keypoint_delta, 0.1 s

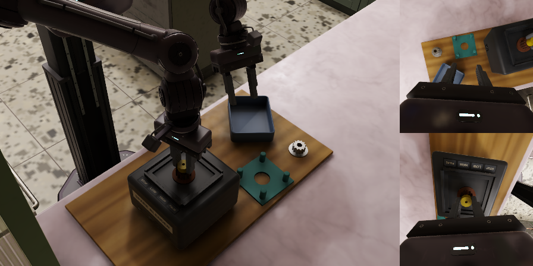R -27 733 576, 0 100 0, -83 0 55, 25. L 110 697 753, 20 88 -43, -90 0 -43, 47. Base. Camera 904, 1 74 67, 100 -1 0

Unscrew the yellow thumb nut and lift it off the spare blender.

R499500500483499523518499479 L500500500 B500500500
